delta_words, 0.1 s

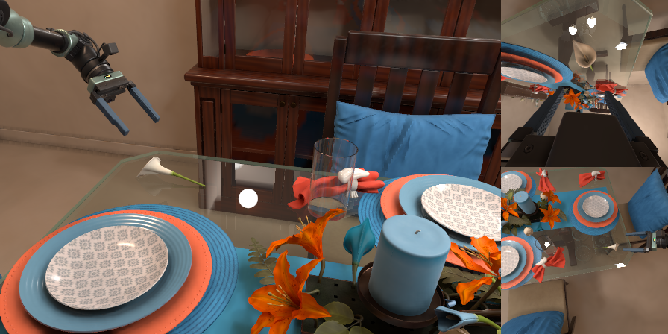R -244 375 842, 67 57 -48, 58 0 81, 80. Camera 1262, 1 50 87, 100 -2 0

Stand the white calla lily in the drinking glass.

R down 8 tipaway 0
